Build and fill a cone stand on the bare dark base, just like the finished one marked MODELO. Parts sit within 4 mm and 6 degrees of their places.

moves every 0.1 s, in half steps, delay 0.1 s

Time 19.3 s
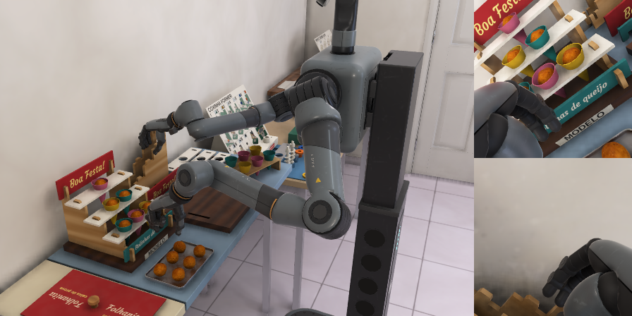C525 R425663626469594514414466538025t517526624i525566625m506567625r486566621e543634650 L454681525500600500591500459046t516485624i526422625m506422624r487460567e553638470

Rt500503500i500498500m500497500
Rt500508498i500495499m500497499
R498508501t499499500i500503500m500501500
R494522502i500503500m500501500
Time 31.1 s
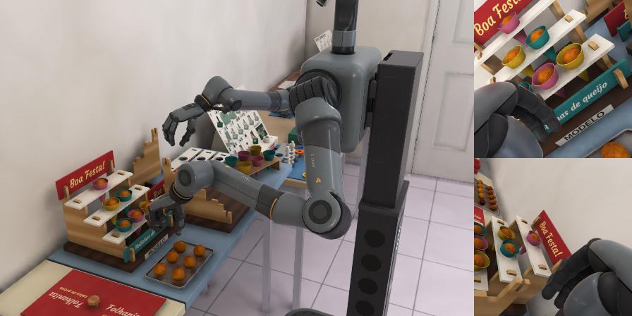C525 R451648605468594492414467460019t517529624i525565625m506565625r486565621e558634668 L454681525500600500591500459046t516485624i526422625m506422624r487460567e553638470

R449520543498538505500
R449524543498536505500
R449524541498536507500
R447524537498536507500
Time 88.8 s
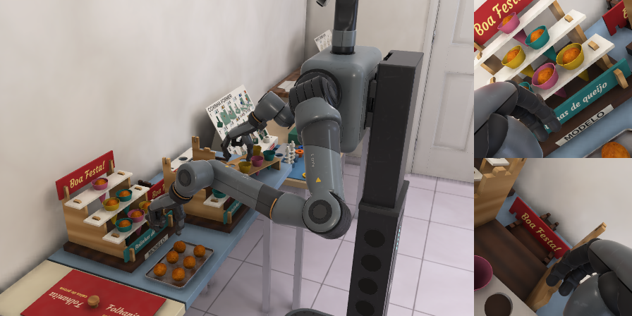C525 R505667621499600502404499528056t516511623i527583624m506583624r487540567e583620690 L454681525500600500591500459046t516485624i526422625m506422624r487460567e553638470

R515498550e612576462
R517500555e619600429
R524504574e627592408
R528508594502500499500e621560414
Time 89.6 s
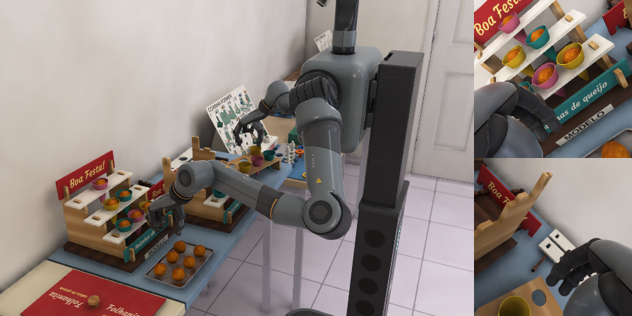C525 R515669655500600500403500526056t516511623i527583624m506583624r487540567e627633673 L454681525500600500591500459046t516485624i526422625m506422624r487460567e553638470

R522530600
R520532595
R515530581499500498500
R513528568
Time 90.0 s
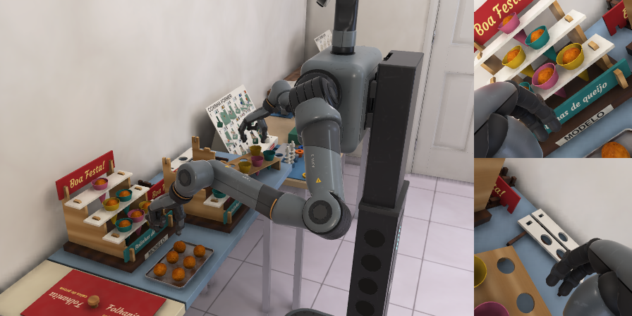C525 R520675676500600500403500525056t516511623i527583624m506583624r487540567e634625675 L454681525500600500591500459046t516485624i526422625m506422624r487460567e553638470

R508522548
R504516530
R501508516
hold
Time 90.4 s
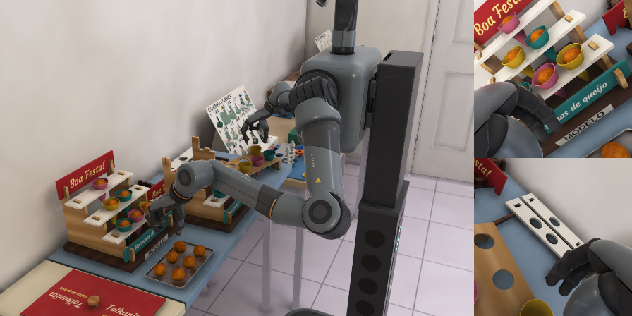C525 R521680686501600499403501525056t516511623i527583624m506583624r487540567e634623676 L454681525500600500591500459046t516485624i526422625m506422624r487460567e553638470

hold
hold
R501510497501500502500
R501522496
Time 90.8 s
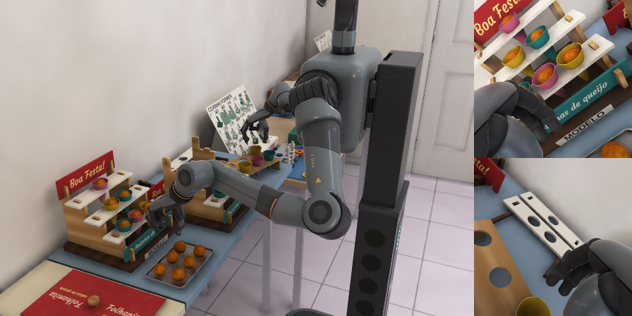C525 R521681686500600500403500524056t516511623i527583624m506583624r487540567e634624675 L454681525500600500591500459046t516485624i526422625m506422624r487460567e553638470

R501530497
R499530498t500502500i500498500m500498500
R500526500t501504500r500500499
R500520500t500502500r500501500
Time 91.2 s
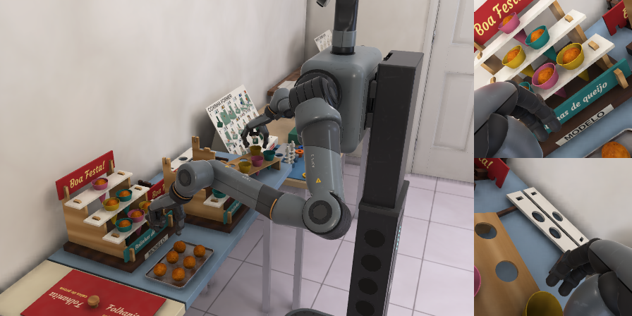C525 R521687685500600500403500524053t517512623i527581624m506582624r487540567e634627673 L454681525500600500591500459046t516485624i526422625m506422624r487460567e553638470

Rt500504500i500498500m500498500r500500499
R500502500t500500501i500499500m500499500r500500501
Rt500499500
Rt500504500i500495500m500495500
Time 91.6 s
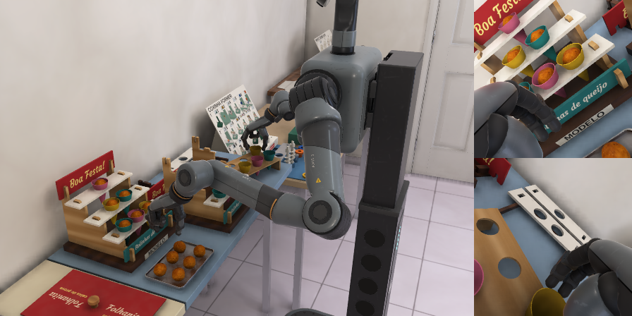C525 R521688685500600500403500524050t517514624i527580624m506580624r487540567e634627673 L454681525500600500591500459046t516485624i526422625m506422624r487460567e553638470

hold
Rt500505500i500495500m500495500
Rt500502500i500500501m500499500r500500499
Rt500503499r500500497
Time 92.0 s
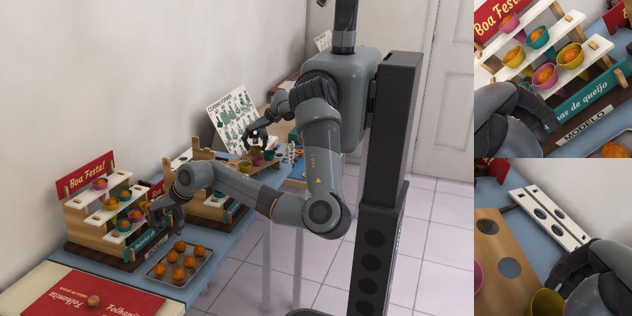C525 R521688685500600500403500524044t517516624i526577625m506577625r487540567e634627673 L454681525500600500591500459046t516485624i526422625m506422624r487460567e553638470

Rt500505500i500498500m500498500
Rr500500497
Rt500504500i500497499m500497499r500500497
hold
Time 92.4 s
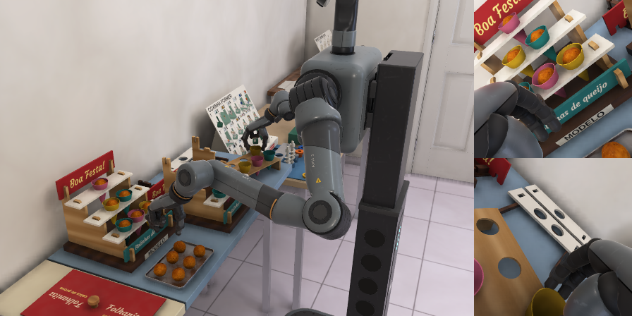C525 R521688685500600500403500524043t517517624i526576625m506577625r487540563e634627673 L454681525500600500591500459046t516485624i526422625m506422624r487460567e553638470

hold
R500484500
R500470500
R500460500
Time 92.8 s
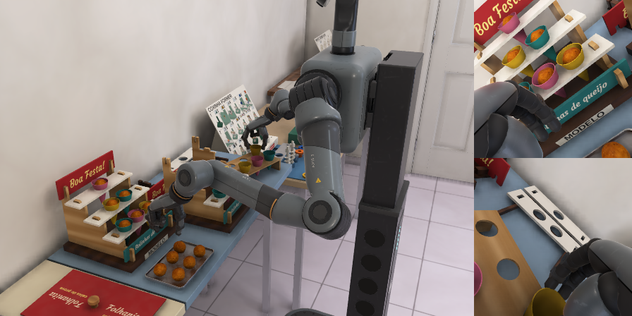C525 R521685686500600500403500525043t517516624i526576624m506576624r487540562e634626674 L454681525500600500591500459046t516485624i526422625m506422624r487460567e553638470

R499458498
R492458496
R483462489
R464460474
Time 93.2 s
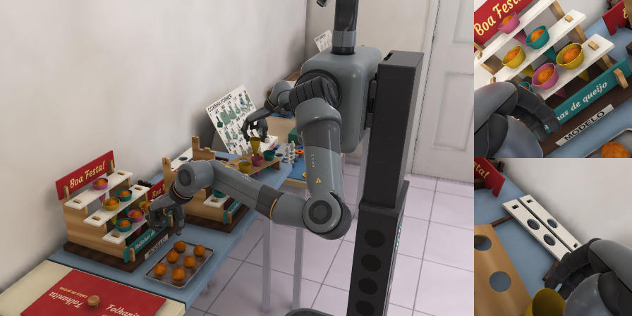C525 R519676684500600500403500525043t517516624i526576624m506576624r487540562e633623676 L454681525500600500591500459046t516485624i526422625m506422624r487460567e553638470

R448458459
R439452445500502500500
R439452434
R445452426500502500500
